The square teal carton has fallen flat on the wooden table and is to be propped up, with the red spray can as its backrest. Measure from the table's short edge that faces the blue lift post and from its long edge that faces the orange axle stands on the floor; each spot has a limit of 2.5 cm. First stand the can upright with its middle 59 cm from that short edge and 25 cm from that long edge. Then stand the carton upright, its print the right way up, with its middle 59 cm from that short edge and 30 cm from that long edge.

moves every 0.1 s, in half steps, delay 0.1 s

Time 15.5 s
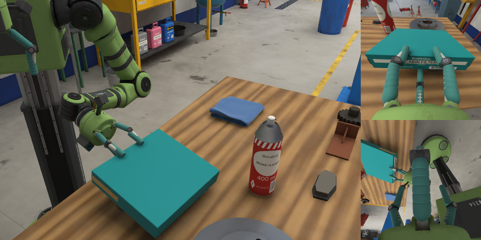C531 R413560394500600500402500479102e345518394 L468616407575523439454451426057e458615503

L578440410523506527500
L573434421525504531500
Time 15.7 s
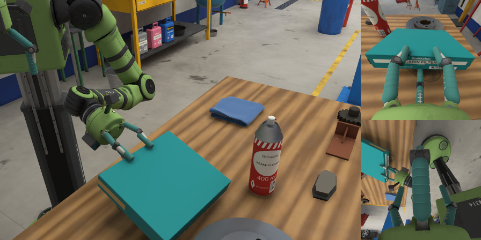C531 R414560393500600500402500479102e345518394 L475612398572532439456453423057e463615495

L563432441528502535500
L553434458528500535500
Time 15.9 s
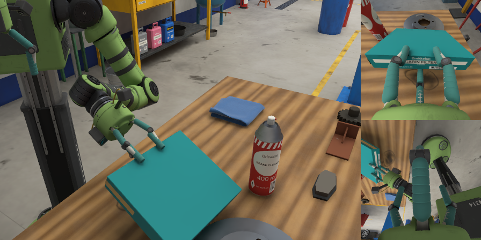C531 R414560393500600500402500479102e345518394 L481606392568544441460455420057e466615485

L544436476528498535500
L538442486527498532500e555438402
